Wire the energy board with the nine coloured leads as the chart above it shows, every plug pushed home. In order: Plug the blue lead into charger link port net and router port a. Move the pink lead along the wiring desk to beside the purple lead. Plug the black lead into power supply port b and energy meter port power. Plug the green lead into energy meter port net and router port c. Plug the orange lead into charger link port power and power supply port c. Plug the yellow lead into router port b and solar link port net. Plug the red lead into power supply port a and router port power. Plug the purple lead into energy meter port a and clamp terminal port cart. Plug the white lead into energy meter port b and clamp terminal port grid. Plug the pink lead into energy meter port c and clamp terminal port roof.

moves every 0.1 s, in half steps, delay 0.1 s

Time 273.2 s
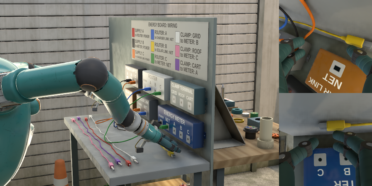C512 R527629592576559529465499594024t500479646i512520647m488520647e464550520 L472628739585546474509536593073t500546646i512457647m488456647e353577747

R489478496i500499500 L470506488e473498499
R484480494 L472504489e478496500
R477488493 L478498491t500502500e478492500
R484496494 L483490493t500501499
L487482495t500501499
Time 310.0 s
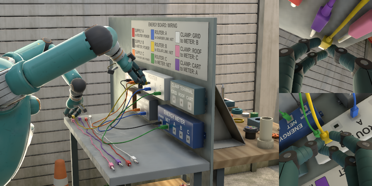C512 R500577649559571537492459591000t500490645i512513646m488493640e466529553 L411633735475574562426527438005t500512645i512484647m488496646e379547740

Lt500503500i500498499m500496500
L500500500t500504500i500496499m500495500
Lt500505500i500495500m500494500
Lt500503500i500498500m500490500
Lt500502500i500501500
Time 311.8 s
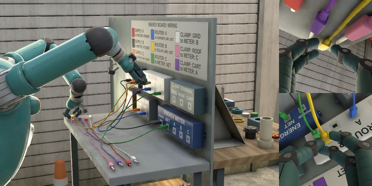C512 R501576649559571538491458591000t500490645i512513646m488493640e466529553 L412633733475574562426527438019t500517645i512482646m488482646e382547739

hold
Lt500505501
Lt500499501i500503500m500504500
L503506501t500497501i500504500
L505504502i500504500m500504500
Lt500497500i500504500m500505500
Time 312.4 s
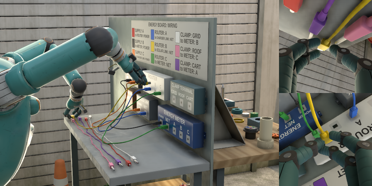C512 R501577649559571538491459591000t500490645i512513646m488493640e466530553 L412633733475574562426526438013t500515645i512484646m488485646e382547739

Lt500501500i500504500
L501504502i500499500m500505500
Li500499500m500505500
Lm500505500
Lm500505500
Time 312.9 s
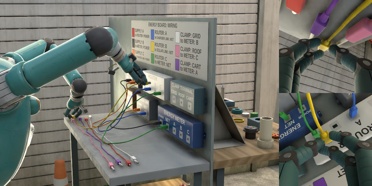C512 R501577649559571538491459591000t500490645i512513646m488493640e466530553 L413633733475574562426527438010t500514645i512484647m488491647e382547739

Li500501500m500501500
Lt500487495i500512496m500510495
L498498501t500474486i500523490m500521489
L498492501t500466477i500529484m500527483
L501478497500506500500t500472481i500528485m500519488
L500466491499512498500t500478488i500527487m500511494
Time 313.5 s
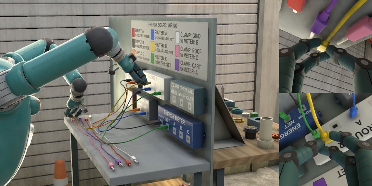C512 R501577649559571538491459591000t500490645i512513646m488493640e466530553 L413633733475574562426527438000t500508642i512485647m488504641e382547739

L499454485501522497500t500485493i500524489m500505498
L500446482501530497500t500491497i500520492m500501500
L505446482498534496500i500519492
L513452490498536496500
L528462502498538496500
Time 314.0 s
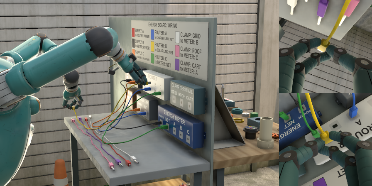C512 R501577649559571538491459591000t500490645i512513646m488493640e466530553 L414620729492575565415529456000t500510644i512485647m488503642e374541740

L540470514498536496500t500488495m500503499e461490506
L546474522501536497500e462490505
L550476525500536496500
L552478526498536496500
L552476526500538496500
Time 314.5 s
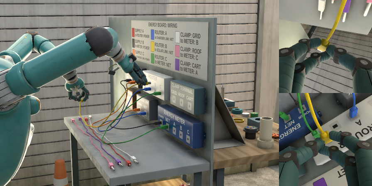C512 R501577649559571538491459591000t500490645i512513646m488493640e466530553 L425611733517575563406532488000t500510644i512485647m488503642e362539741

L550478527500538496500
L550478527498538496500t500487494i500519492m500504498
L550476527498538496500
L550476527500538496500
L550482525500536496500
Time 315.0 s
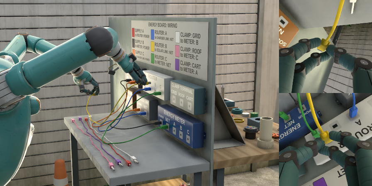C512 R501577649559571538491459591000t500490645i512513646m488493640e466529553 L440604740541575552409535521000t500510644i512485647m488503642e352540743

L546490522498536496500
L541500520497538495500
L538508520499538494500
R500500500 L535516519500538496500t500484492i500522490m500506496
L535518517498538496500t500488494i500520491m500504498
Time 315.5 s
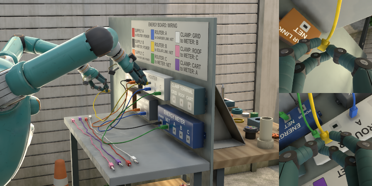C512 R501577649559571538491459591000t500490645i512513646m488493640e466529553 L453603746559573534423539551000t500510644i512485647m488504642e347542743

L534518515498536496500i500520492e509498500
L532516516500534496500
L526510512500526496500
L515510508499518498500
L509502505502510499500
